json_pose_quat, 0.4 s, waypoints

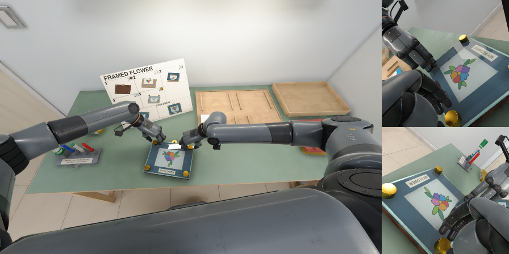R 424 -58 806, 2 -1 -100, 14 99 0, 30, tips 17 24 123, 26 70 124, 6 70 124, -13 41 62. L 488 116 809, 0 2 -100, 34 94 2, 31, tips 17 -22 124, 26 -70 125, 6 -69 125, -13 -42 62. Base. Head -9 57. Camera 120 -11 1468, 54 -8 -84, -16 -99 0
{"right": {"position": [0.424, -0.058, 0.806], "rotation": [0.008, 0.070, 0.998, -0.003], "gripper": 0.030, "thumb": [0.017, 0.024, 0.123], "index": [0.026, 0.070, 0.124], "middle": [0.006, 0.070, 0.124], "ring": [-0.013, 0.041, 0.062]}, "left": {"position": [0.488, 0.116, 0.809], "rotation": [0.004, -0.172, -0.985, -0.008], "gripper": 0.031, "thumb": [0.017, -0.022, 0.124], "index": [0.026, -0.070, 0.125], "middle": [0.006, -0.069, 0.125], "ring": [-0.013, -0.042, 0.062]}, "base": [0.000, 0.000, 0.000], "head": [-0.156, 0.996]}

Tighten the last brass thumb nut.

{"right": {"position": [0.425, -0.059, 0.807], "rotation": [0.005, -0.255, 0.967, 0.001], "gripper": 0.031, "thumb": [0.017, 0.023, 0.123], "index": [0.025, 0.070, 0.124], "ring": [-0.013, 0.040, 0.066]}, "left": {"position": [0.487, 0.117, 0.809], "rotation": [0.001, 0.142, -0.990, -0.006], "gripper": 0.030, "thumb": [0.017, -0.023, 0.124], "index": [0.026, -0.071, 0.125], "ring": [-0.013, -0.040, 0.066]}}
